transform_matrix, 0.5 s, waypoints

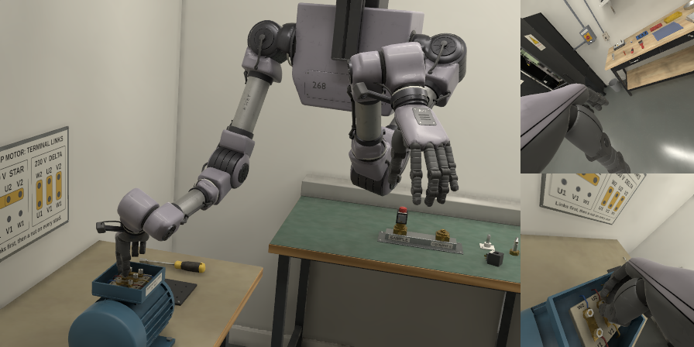R 387 -426 217, 0 0 -100, -75 -66 0, 8, tips 13 36 123, 22 61 125, 5 57 125, -11 40 59, -27 38 54. L 565 263 599, 0 0 -100, -80 -61 0, 96, tips 15 12 123, 26 -105 124, 5 -106 125, -16 -106 122, -40 -102 103. Base. Camera 1638 436 883, -89 -37 -26, -40 91 7
right matrix: 0.660 -0.751 0.000 0.387 -0.751 -0.660 0.001 -0.426 0.000 -0.001 -1.000 0.217; gripper: 0.008; thumb: 0.013 0.036 0.123; index: 0.022 0.061 0.125; middle: 0.005 0.057 0.125; ring: -0.011 0.040 0.059; little: -0.027 0.038 0.054
left matrix: 0.605 -0.796 0.001 0.565 -0.796 -0.605 -0.001 0.263 0.001 -0.001 -1.000 0.599; gripper: 0.096; thumb: 0.015 0.012 0.123; index: 0.026 -0.105 0.124; middle: 0.005 -0.106 0.125; ring: -0.016 -0.106 0.122; little: -0.040 -0.102 0.103
base: 0.000 0.000 0.000

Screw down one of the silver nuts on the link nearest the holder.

right matrix: 0.883 -0.469 -0.001 0.371 -0.469 -0.883 0.001 -0.428 -0.001 -0.001 -1.000 0.225; gripper: 0.012; thumb: 0.014 0.034 0.124; index: 0.021 0.061 0.125; middle: 0.005 0.060 0.125; ring: -0.011 0.040 0.064; little: -0.027 0.038 0.058
left matrix: 0.605 -0.796 0.001 0.564 -0.796 -0.605 -0.001 0.263 0.001 -0.001 -1.000 0.599
